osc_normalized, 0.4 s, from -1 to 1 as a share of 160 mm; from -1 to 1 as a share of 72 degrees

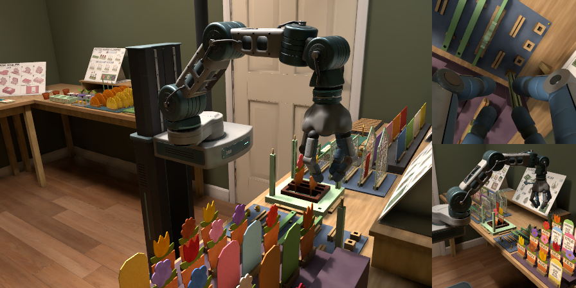R 600 -231 215, 6 -2 -100, 96 -26 7, 34, tips 0 -27 157, 26 0 158, 0 26 157, -27 0 158. Base. Camera 868 -980 552, -58 75 -32, 80 60 -4

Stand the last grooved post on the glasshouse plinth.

[0.254, -0.194, -0.025, 0.003, -0.024, 0.179, 0.57, 0.000, 0.000, 0.000, 0.000, 0.000, 0.000, 0.000, 0.000, 0.000, 0.000, 0.000, 0.000, 0.000, 0.000, 0.000]
